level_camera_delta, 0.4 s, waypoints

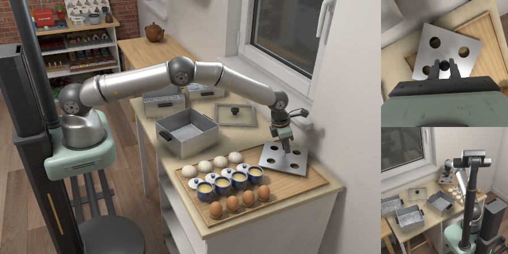R 371 767 1011, 30 96 1, 4 0 -100, 23. Base. Camera 837, 0 55 84, 100 1 0

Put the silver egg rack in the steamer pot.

R478444503500500500490 B500499500
